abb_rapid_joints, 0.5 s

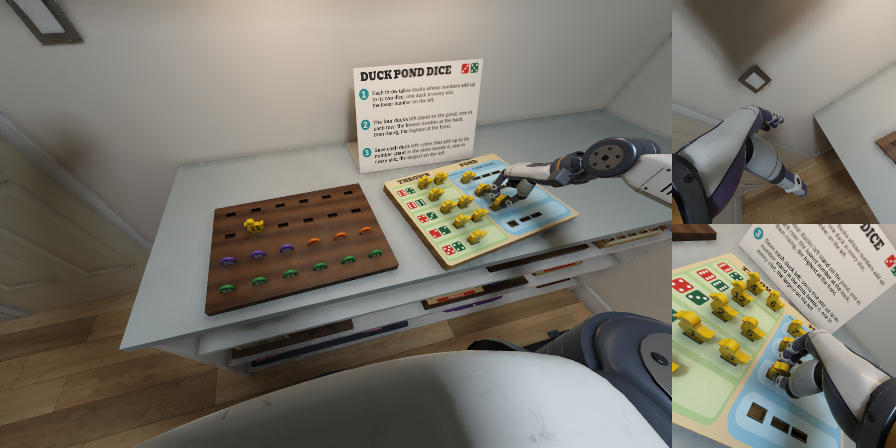R joints 81 104 -88 103 99 -47 -14, 426 -556 856, 0 0 -100, 99 16 0, 8, tips 15 34 125, 23 58 125, 6 57 126, -10 43 56, -22 42 51. L joints 119 49 -75 67 82 -96 17, 607 380 1218, 0 0 -100, -100 0 0, 96, tips 15 12 123, 21 -106 124, 4 -106 125, -13 -107 122, -28 -104 102. Torso joints 580. Base. Head -15 51. Camera 123 -19 1286, 61 -16 -78, -25 -97 0
T_ROB_R: MoveAbsJ [80.9,103.9,-88.1,102.5,99.2,-46.7,-14.4], vmax, fine, tool0;
T_ROB_R: g_MoveTo 7.8;
T_ROB_R: Set_thumb [14.7,34.4,124.7];
T_ROB_R: Set_index [23.3,57.7,124.9];
T_ROB_R: Set_middle [6.2,56.7,125.8];
T_ROB_R: Set_ring [-10.5,43.4,55.6];
T_ROB_R: Set_little [-22.0,41.5,50.8];
T_ROB_L: MoveAbsJ [119.1,49.3,-75.0,67.5,81.8,-96.3,17.1], vmax, fine, tool0;
T_ROB_L: g_MoveTo 96.0;
T_ROB_L: Set_thumb [15.1,12.0,123.1];
T_ROB_L: Set_index [21.1,-105.7,124.2];
T_ROB_L: Set_middle [4.0,-106.2,125.3];
T_ROB_L: Set_ring [-12.5,-106.9,121.5];
T_ROB_L: Set_little [-28.1,-104.4,102.2];
Set_torso [580.4];
Set_base [0.0,0.0,0.0];
Set_head [-14.6,51.2];

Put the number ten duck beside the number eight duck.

T_ROB_R: MoveAbsJ [80.2,103.7,-89.1,102.4,99.2,-45.0,-14.7], vmax, fine, tool0;
T_ROB_R: g_MoveTo 0.0;
T_ROB_R: Set_thumb [15.0,44.6,121.8];
T_ROB_R: Set_index [22.6,53.6,123.5];
T_ROB_R: Set_middle [5.5,50.6,123.4];
T_ROB_R: Set_ring [-10.3,42.9,55.6];
T_ROB_R: Set_little [-21.4,41.1,51.6];
Set_base [0.0,-0.1,0.0];
